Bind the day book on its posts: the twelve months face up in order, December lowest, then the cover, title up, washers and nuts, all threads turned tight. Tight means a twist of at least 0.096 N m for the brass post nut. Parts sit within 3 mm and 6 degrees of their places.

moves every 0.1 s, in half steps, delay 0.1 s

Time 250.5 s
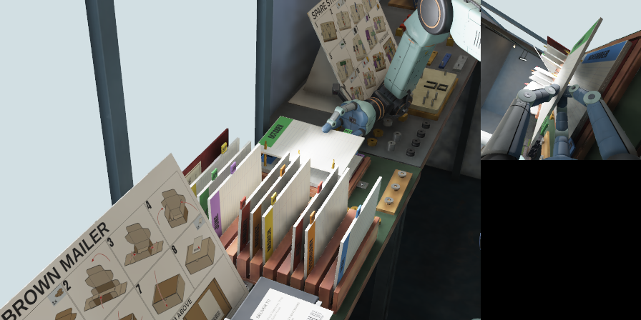C534 R548703582426498433497600500000t500490647i505505646m495505645e608629585

R500508500504500496500t500499500i499500500m501500500
R500510500507500496500t500498500i502501500m498501500
R500512500507500496500t500497500i503502500m497502500
R500512500506500498500t500494499i507503500m494503500
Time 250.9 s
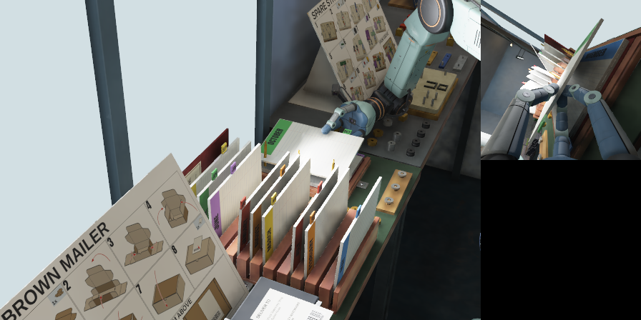C534 R548705582426501433499600503004t500488648i506506647m493506646e608628585

R501508501504500499500t500494499i507502500m494502500
R509504510t500496499i506502500m494501500
R517500519501500499500t500499500i504501500
R524498527t500501500i502500500
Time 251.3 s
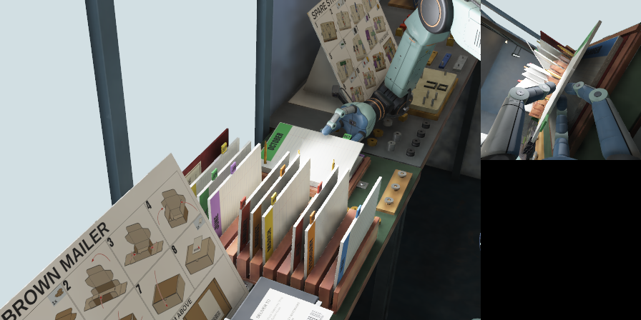C534 R549707583426504433500600506017t500482646i513509646m488509646e608629585

R528494531
R531488532
R529480530
R517464522507494502500
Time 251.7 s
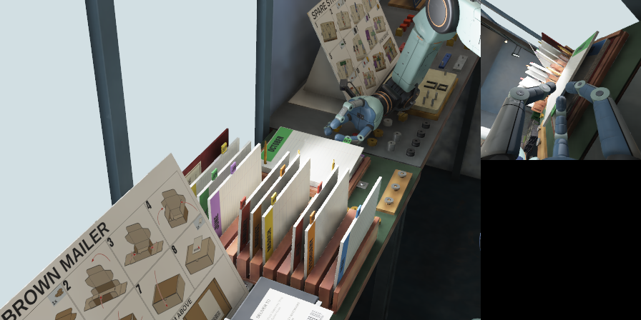C534 R555705590426505433501600506018t500483646i515509646m486509646e613629587

R504450510515488505500
R483450493522482507500
R465454478526478509500
R458456473528478510500
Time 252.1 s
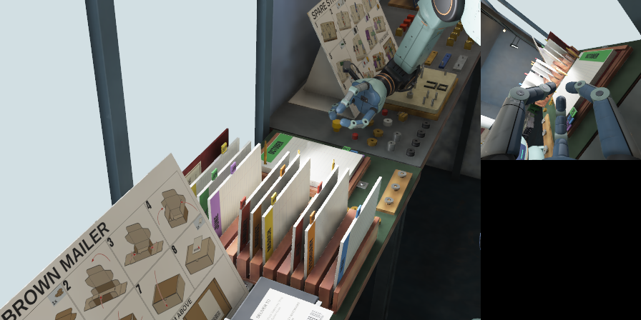C534 R556696592432510428497599517018t500483646i515509646m486509646e613622586

R459456472529478509500
R461456471529476509500
R458456470529476509500
R456456472529478509500
